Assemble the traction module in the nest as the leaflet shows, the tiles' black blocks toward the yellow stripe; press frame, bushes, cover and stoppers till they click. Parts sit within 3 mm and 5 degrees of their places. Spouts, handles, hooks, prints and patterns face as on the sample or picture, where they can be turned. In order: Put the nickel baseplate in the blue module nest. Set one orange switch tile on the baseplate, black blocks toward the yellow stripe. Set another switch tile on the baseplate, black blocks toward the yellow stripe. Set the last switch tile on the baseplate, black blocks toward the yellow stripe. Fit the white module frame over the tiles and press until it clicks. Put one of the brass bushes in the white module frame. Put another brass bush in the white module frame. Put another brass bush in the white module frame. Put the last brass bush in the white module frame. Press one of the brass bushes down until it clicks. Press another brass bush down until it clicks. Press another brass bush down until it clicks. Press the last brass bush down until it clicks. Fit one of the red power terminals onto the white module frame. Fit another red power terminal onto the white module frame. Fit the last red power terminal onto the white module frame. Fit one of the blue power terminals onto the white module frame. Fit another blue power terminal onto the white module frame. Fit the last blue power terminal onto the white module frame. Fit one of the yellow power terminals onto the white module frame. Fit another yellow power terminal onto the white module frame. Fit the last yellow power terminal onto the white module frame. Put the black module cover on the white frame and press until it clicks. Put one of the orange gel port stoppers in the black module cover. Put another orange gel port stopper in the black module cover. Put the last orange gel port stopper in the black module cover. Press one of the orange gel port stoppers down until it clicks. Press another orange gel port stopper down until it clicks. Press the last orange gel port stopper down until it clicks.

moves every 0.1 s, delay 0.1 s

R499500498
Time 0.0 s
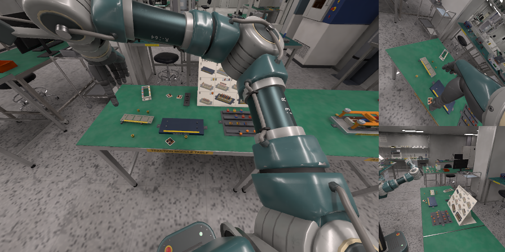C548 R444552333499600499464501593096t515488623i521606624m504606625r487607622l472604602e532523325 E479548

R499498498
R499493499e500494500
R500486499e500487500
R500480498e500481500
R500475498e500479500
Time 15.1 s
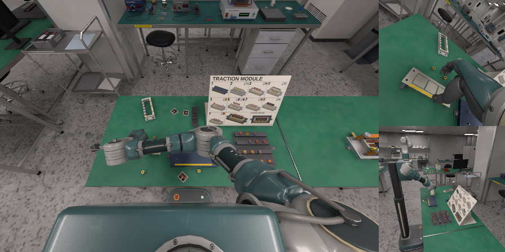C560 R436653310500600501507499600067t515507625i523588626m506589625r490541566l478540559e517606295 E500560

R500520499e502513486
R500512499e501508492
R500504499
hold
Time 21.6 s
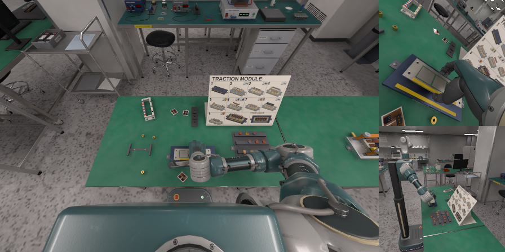C560 R504660300499600503499497600054t516511625i524580625m506580625r490542556l478541551e587606278 E500560

hold
R498499499
Rt500528495m501486497r500501500l500501500
hold
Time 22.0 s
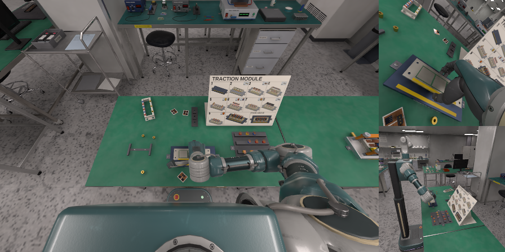C560 R504660300499600503499497600054t516511625i524580625m506580625r490542556l478541551e587606278 E500560

hold
hold
hold
hold
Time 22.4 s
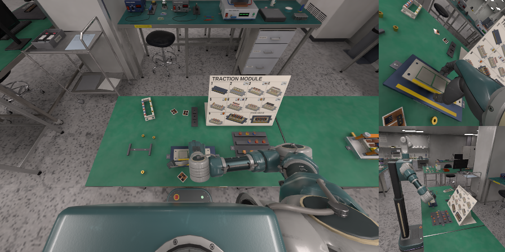C560 R504660300499600503499497600054t514512625i524580625m507581626r490543556l478542551e587606278 E500560

Rt503528494i498487498
hold
R501500499500502499500
R503502498499503499500
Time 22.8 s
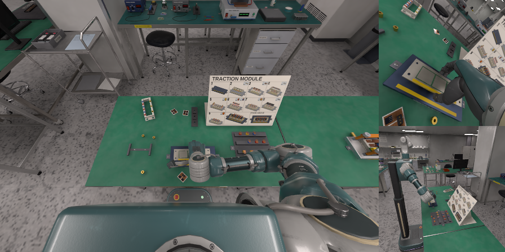C560 R504660300499600503499497600054t515512624i524580625m507581626r490543556l478542551e587606278 E500560

R503505498499503499500
R502507499
R500507500
R499506499
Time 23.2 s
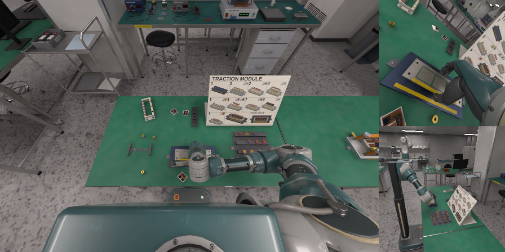C560 R505662299500600502503498600054t515512624i523581625m507581626r490543556l478542551e587607277 E500560

R499504499
Rt503527495
hold
hold
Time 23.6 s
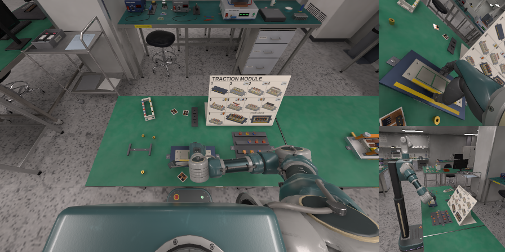C560 R505664299500600502503498600054t515512624i524580625m507581626r490543556l478542551e587608277 E500560

R499500499t502515498i499493499m499492498
Rt500501500i500499500m500499500
Rt500499500i500501500m500501500
Rt500499500i500502500m500501500
Rt500498500i500502500m500502500
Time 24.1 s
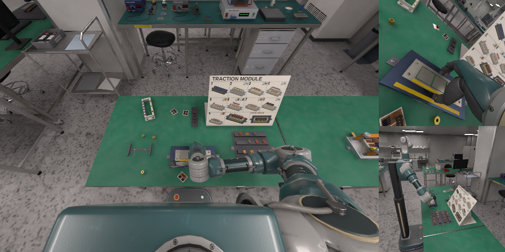C560 R505664300500600501503499600057t515510624i524581625m507582626r490543556l478542551e587608277 E500560

Rt500497500i500503500m500503500
Rt500493500i500507500m500507500r500498502l500499501
Rt500493500r500498506l501498505
Rl500499503
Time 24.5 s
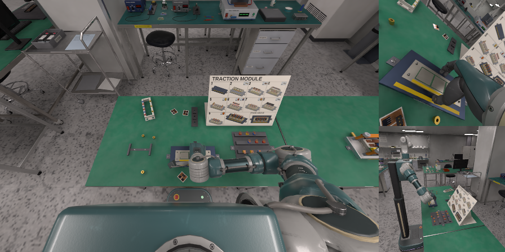C560 R505664300500600502503498600067t515505624i524587625m507587626r490541557l478541552e587608277 E500560

Rt500499500l501499505
Rt500501500r500500502l501499504
Rr500500502
Rm499500499r500500502l500500502
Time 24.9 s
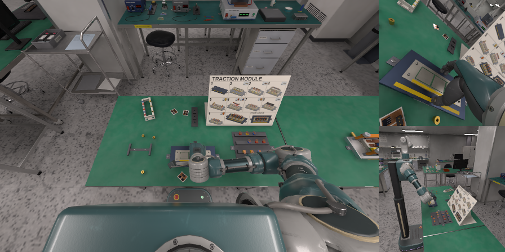C560 R505664299500600502503498600072t515503624i524589625m507589625r490540564l479539559e587608277 E500560

Rt500501500r500500502l500500501
Rr500500502
R499497499
R500490499r500500501
R500483499e502495505
R499480499e501494507
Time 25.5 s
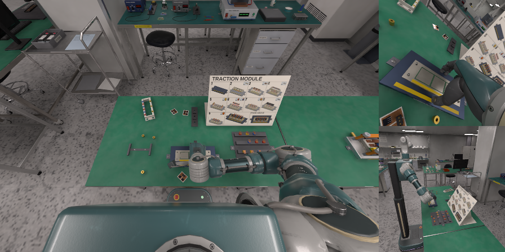C560 R505662299500600502503498600071t515503624i524589625m506589625r490540566l479539559e587607277 E500560

R499484499
hold
R499498499
hold
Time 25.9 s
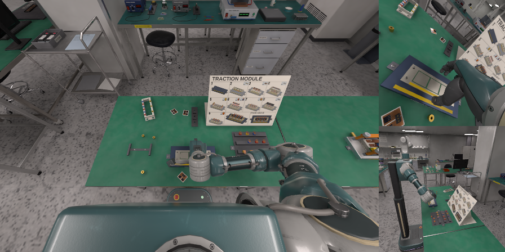C560 R505656299500600502503498600071t515503624i524589625m506589625r490540566l479539559e587606279 E500560

hold
Ri500501500
Rt500497501i498505501m499488497
Rt500492500i495510500m499466483
Rt500487499i493513498m500460465
Rt500488498i494510498m501473460
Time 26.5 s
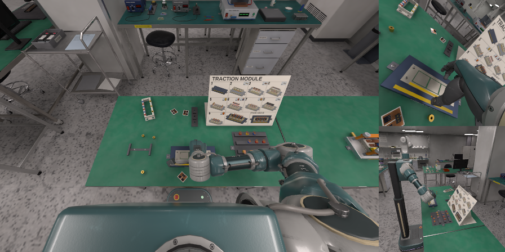C560 R505656300500600502503498600068t515498625i520598626m505563613r490540566l479539559e587606279 E500560

Rm501488473
hold
Rm500498493
Rm500500495
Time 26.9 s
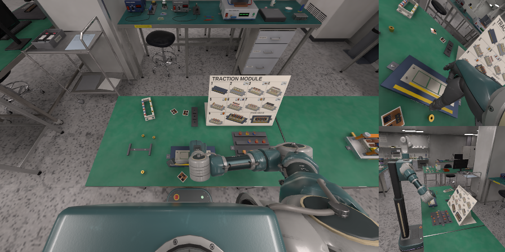C560 R505656299500600502503498600072t515488623i515606624m506543579r490540566l479539559e587606279 E500560

R499499501500499500500t500510502i499495502
R498499506500496499500t500516502i499490502
R496499514500492498500t500516501i500488501
R494499523500488496500t500511500i500491500
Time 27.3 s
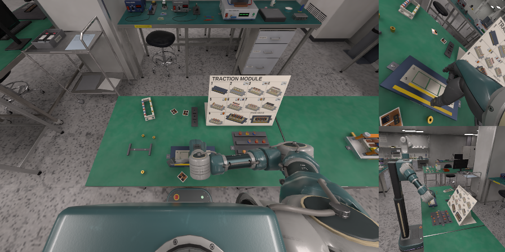C560 R504656302501600502497499600052t515503625i515594627m506544574r490540566l479539559e587604280 E500560

R493499528500484496500t500510500
R492498531500482496500t500512500i500493499e503479519
R493498532500481495500t500512500i500491500e502477520
R492498533501481495500t500510500i500490500e500479518
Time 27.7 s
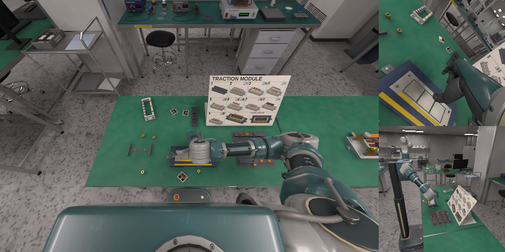C560 R502656315507600502473500596033t515516625i515584626m506544574r490540566l479539559e588597288 E500560

R492499532501481495500t500508500i500489500e500480516
R492498531501481496500t500509500i500488500e499481516
R493498531501481496500t500502500i500488500e498481515
R493498532502481496500t500504500i500494500e497481515
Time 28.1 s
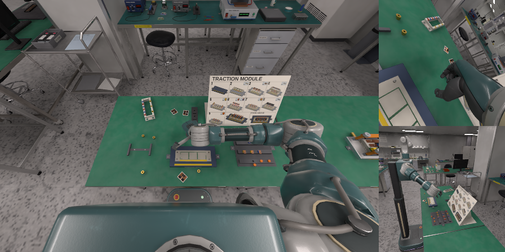C560 R500655327512599505451501587017t515525625i515572626m506543574r490540566l479539559e587591293 E500560

R493498532502481496500t501503499i501496499
R492499531502481496500t501513497i501488497m500500498r500500498l500500499
R492498532503481496500t500502499i500496499m501500500r500500501l500500501
R493499532503481496500t500506498i500493498m500500499r500500499l500500499
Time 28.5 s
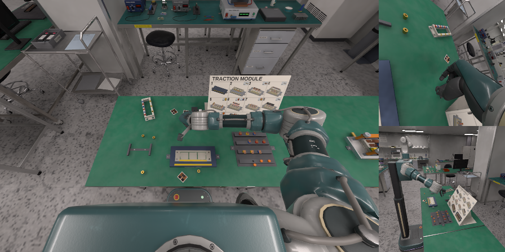C560 R497655340515598511430503571004t515533623i516561624m506543573r490540565l479539559e584583299 E500560

R493499531503481496500t499494501i499505501m500500501r500500501l500500501
R493499531503481497500
R493499530504481497500t500495502e486477516
R494499530504482497500i500502501
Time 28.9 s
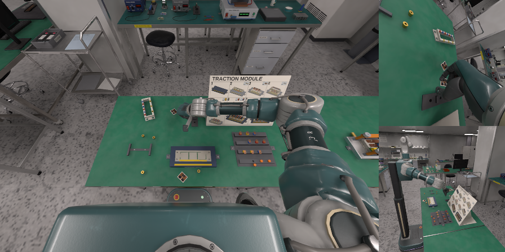C560 R494655354516597520414504550010t515529624i515564625m506543574r490540566l478539560e580576305 E500560

R494500528504482497500
R495502526503483498500
R495504525503484498500
R496507523503486498500
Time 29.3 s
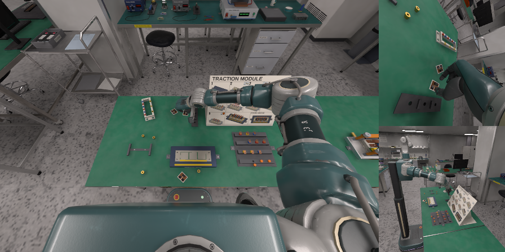C560 R492655366513595528404505528012t515528625i515566626m506543574r490540566l478539560e572567311 E500560

R496512518503489499500
R497516509502494500500
R498516502501497500500
hold
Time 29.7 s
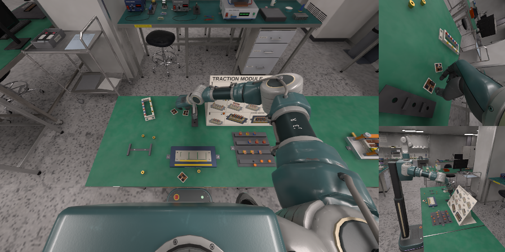C560 R491660373510594533401506515012t515528625i515566626m506543574r490540566l478539560e565567314 E500560

R499502498
hold
hold
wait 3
R499499497
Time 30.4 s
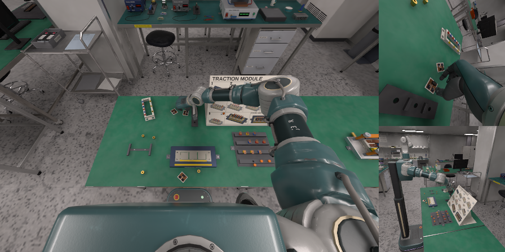C560 R491662373510594533401506514012t515528625i515566626m506543574r490540566l478539560e564569314 E500560

hold
hold
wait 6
R499505499501501500500
R499510500501502500500e493504501
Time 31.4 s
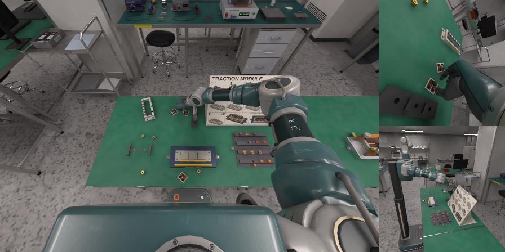C560 R491662372510594533401506514012t515528625i515566626m506543574r490540566l478539560e564569314 E500560

R499513499
R499510500
R499506498
hold
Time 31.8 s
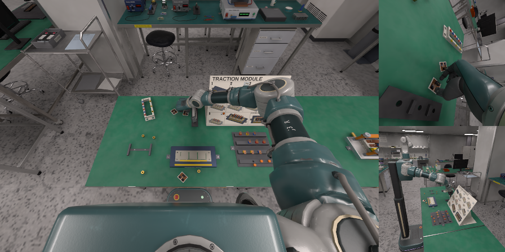C560 R491667373511594533401506516012t515528625i515566626m506543574r490540566l478539560e562571314 E500560

hold
Rt500505500i500496500
Rt500507500i500494500
Ri500494500
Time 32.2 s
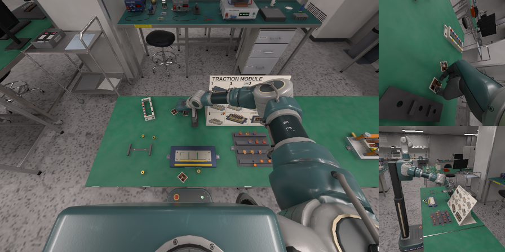C560 R491667373511594533401506516008t515531625i515564626m506543574r490540566l478539560e562572314 E500560

Rt500506500i501494500
Rt500506500i501494500
Rt500506500i501494500
Rt500504498i500496498l501500499
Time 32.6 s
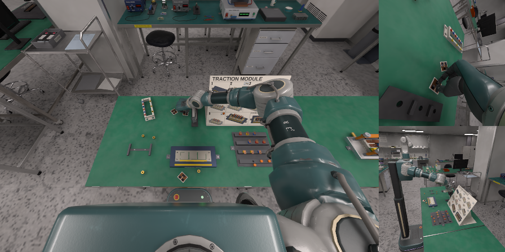C560 R491667373511594533401506516000t515537626i516558627m506543574r490540566l478539560e562572314 E500560

Rm500500498r500500498l501500498
Rr500500497
Rm500500497l500500498
hold
hold
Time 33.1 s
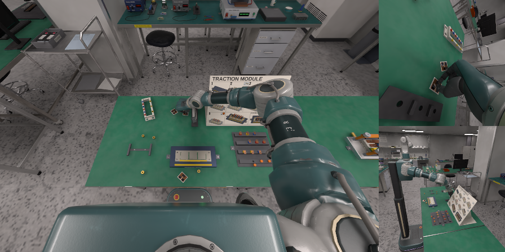C560 R491667373511594533401506516000t515536624i516557625m506544571r490540563l479539557e562572314 E500560

R499494498
R499487498
R500477497
R500472495500498500500
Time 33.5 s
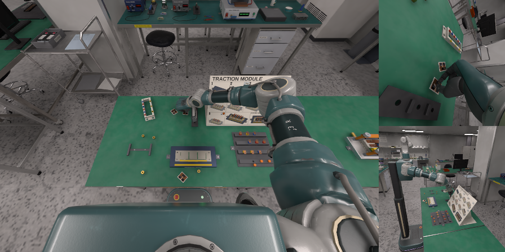C560 R491662372511594533401506516000t515536624i516557625m506544571r490540563l479539557e564569314 E500560

R500476491499495500500
R499484486499493500500
R500491484499492500500
R500493484500491500500
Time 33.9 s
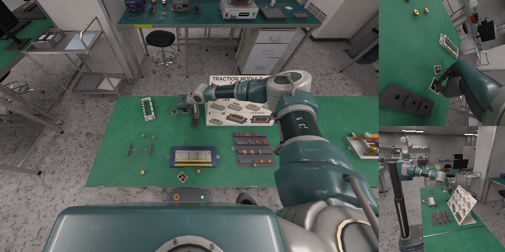C560 R491655368508594534400505507000t515536624i516557625m506544571r490540563l479539557e569564313 E500560

R500496484500490500500
R499496483499490500500
R500498483499490500500
R500497483499490501500
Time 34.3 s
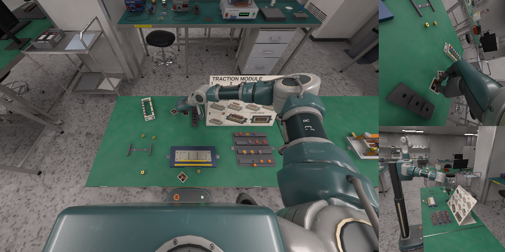C560 R491653363503594534400505495000t515536624i516557625m506544571r490540563l479539557e572565312 E500560

R501498481499489501500e509506495
R500498480499488500500
R500499479500487500500
R500500477499486500500
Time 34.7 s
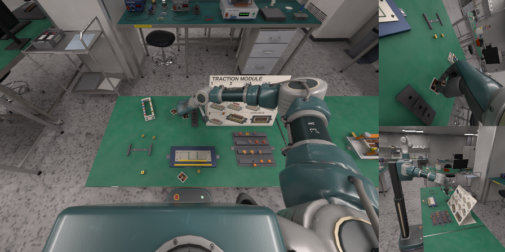C560 R492653356497594533402505479000t515536624i516557625m506544571r490540563l479539557e576567310 E500560

R501500475499485500500
R501499473499483500500
R501500470499481500500t501503499r500501499
R501500469498480500500
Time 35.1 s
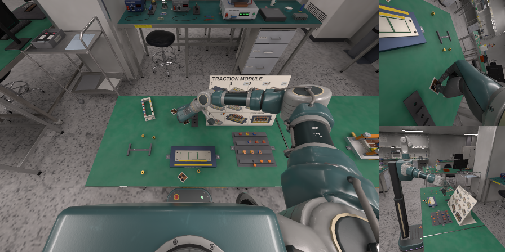C560 R492653344489595530411504454000t515536624i516557625m506544571r490540563l479539557e581571306 E500560

R501500469498480500500e504505496
R500500469498480500500e502502498
R500500469498480500500e501502499
R501500468498480500500
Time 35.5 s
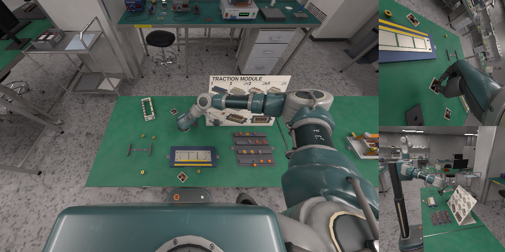C560 R492653331480595523428502431000t515536624i516557625m506544571r490541562l479539557e582572305 E500560

R501500469499480499500
R501499469499481499500
R500499469499480499500
R500500469498480499500e495500503
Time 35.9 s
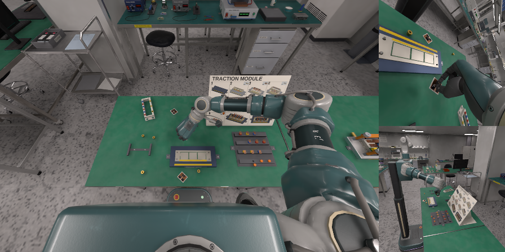C560 R493652320476596517446501416000t515536624i516557625m506544571r490541562l479539557e582573305 E500560

R500501470498481499500e493499504
R500501471498481499500e493500504
R500501472499482499500e491502504
R500503473499483499500e492502504
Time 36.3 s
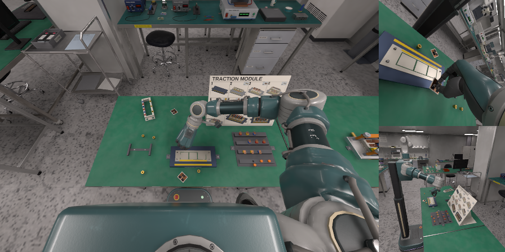C560 R493653307473596507475500403000t515536624i516557625m506544571r490541562l479539557e579574307 E500560

R500505475499484499500
R500507478499485499500
R499510483499489499500
R499512488500493500500
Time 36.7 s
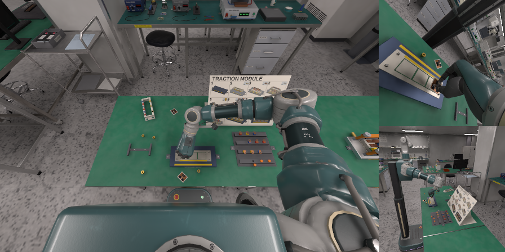C560 R493656298473596500495499400000t515536624i516557625m506544571r490541562l479539557e575575308 E500560

R500510493
R500504497500499500500
R499500499
hold
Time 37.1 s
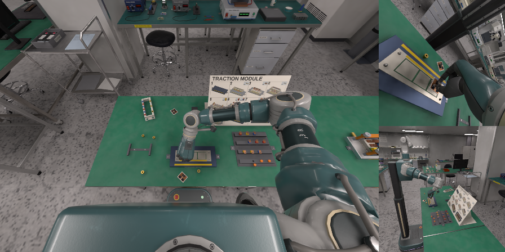C560 R494658296473596499497499400000t515536624i516557625m506544571r490541562l479539557e574577308 E500560

hold
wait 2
R499500500
hold
hold
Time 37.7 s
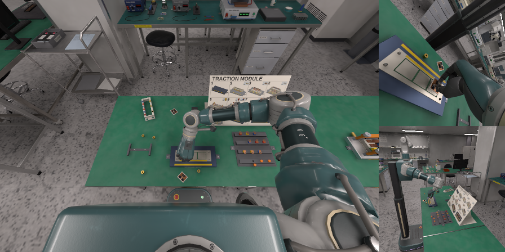C560 R493658296473596499497499400000t515536624i516557625m506544571r490541562l479539557e574577308 E500560

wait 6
R499502500501499500500
R498504500
R498506499501500499500
R499505499
R499503500
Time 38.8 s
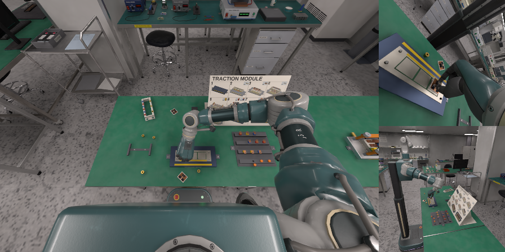C560 R493660297473596500498500400000t515536624i516557625m506544571r490541562l479539557e573578308 E500560

R498501501
R497500501
R497500501501500501500
R499501500502500503500
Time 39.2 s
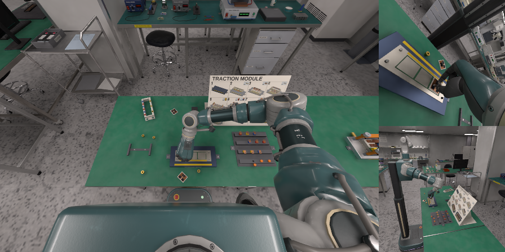C560 R493661297474597500498500400000t515536624i516557625m506544571r490541562l479539557e572578308 E500560

R501502498504500505500
R501502498505500505500
R501502498505500505500
R500501498503500504500
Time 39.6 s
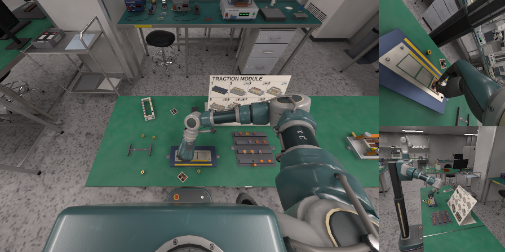C560 R493661297469595505498504400000t515536624i516557625m506544571r490541562l479539557e575579307 E500560

R500501498e503498499
hold
hold
hold
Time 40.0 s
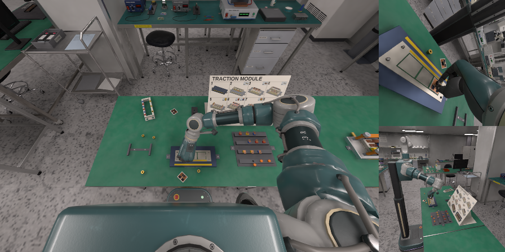C560 R493662297465593507498507400000t515536624i516557625m506544571r490541562l479539557e577578306 E500560

hold
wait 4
R499500499500500498500
R499499499499500497500
R499497500498500497500
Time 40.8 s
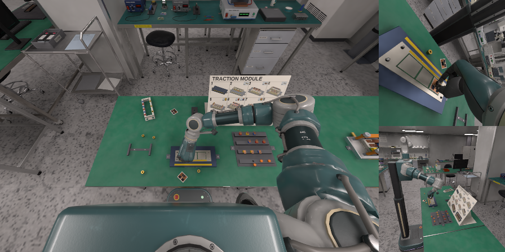C560 R493661297467594507498506400000t515536624i516557625m506544571r490541562l479539557e576578307 E500560

R499496500497500497500
R499496499497500497500
R499496499497500496500
R499496499498500497500
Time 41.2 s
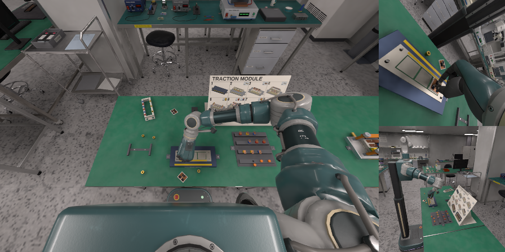C560 R493660297470595503498503400000t515536624i516557625m506544571r490541562l479539557e575577307 E500560

R499496499498500497500
hold
hold
hold
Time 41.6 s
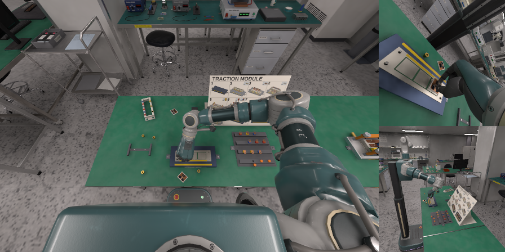C560 R493659297473596501498500400000t515536624i516557625m506544571r490541562l479539557e573577308 E500560

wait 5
R499503499
R498506499500499501500
R498506499
R498502500
R498500501
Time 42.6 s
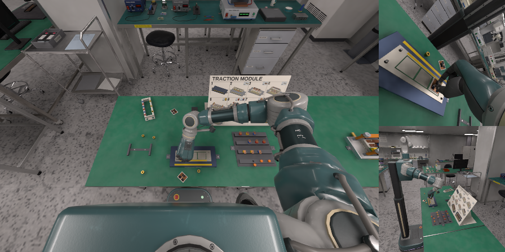C560 R493661297473596500499500400000t515536624i516557625m506544571r490541562l479539557e573578308 E500560

R497500501
R498501500502500502500
R500502498504500504500
R501502497505500506500
